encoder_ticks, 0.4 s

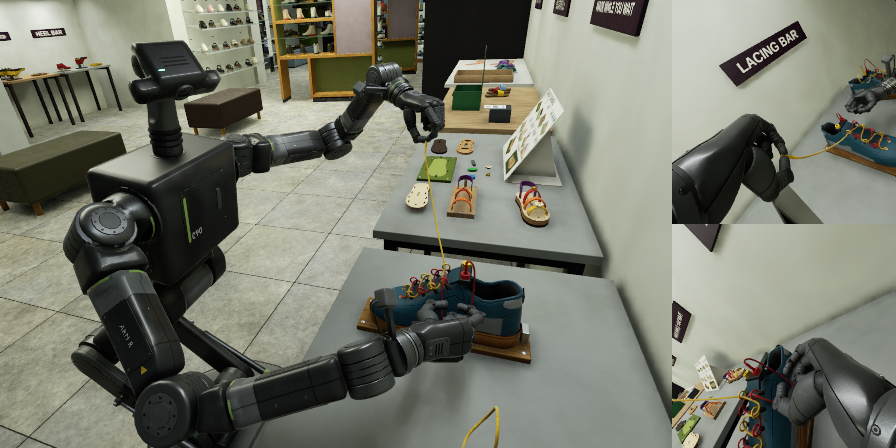R joints 53 27 -30 77 95 -41 33, 657 -81 137, 1 98 -18, 100 -1 0, 4, tips 17 33 106, 18 61 108, 7 43 74, -10 41 66, -22 39 60. L joints 84 56 -36 98 87 -68 4, 566 243 324, 34 -31 -89, -74 50 -46, 0, tips 17 -37 106, 20 -52 108, 6 -45 64, -10 -42 57, -22 -41 52. Torso joints 203. Base. Camera 668 -660 607, -31 82 -47, 94 32 -6
2648,2358,1711,2928,3126,1583,2427,4,17,33,106,18,61,108,7,43,74,-10,41,66,-22,39,60,3002,2683,1637,3168,3037,1269,2095,0,17,-37,106,20,-52,108,6,-45,64,-10,-42,57,-22,-41,52,203,0,0,2048

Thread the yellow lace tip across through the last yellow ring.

2648,2358,1710,2930,3123,1584,2429,4,17,33,106,18,61,108,7,43,73,-10,41,66,-21,39,60,2974,2682,1609,3203,2978,1290,2057,0,18,-40,105,20,-48,106,6,-45,64,-10,-42,57,-21,-41,52,203,0,0,2048
